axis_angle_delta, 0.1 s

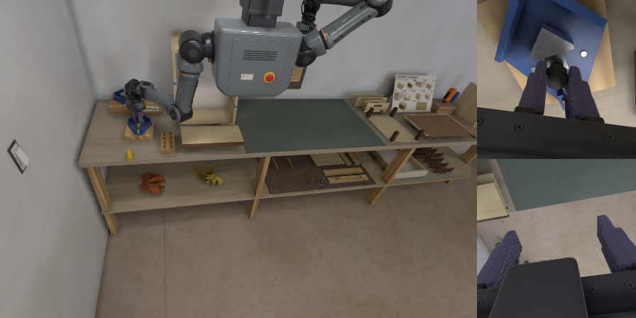R 270 -350 582, 0 0 -100, 0 -100 0, 94. L 348 536 100, 1 1 -100, -50 -86 -1, 25. Base. Camera -1044 349 1043, 70 -24 -67, -22 -97 12

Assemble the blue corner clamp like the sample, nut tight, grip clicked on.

right position: 0.0 0.0 0.0
left position: -0.1 -0.2 -0.1; rotation: 0.00 0.00 -1.00 28.0; gripper: 2.3
base: 0.0 0.0 0.0
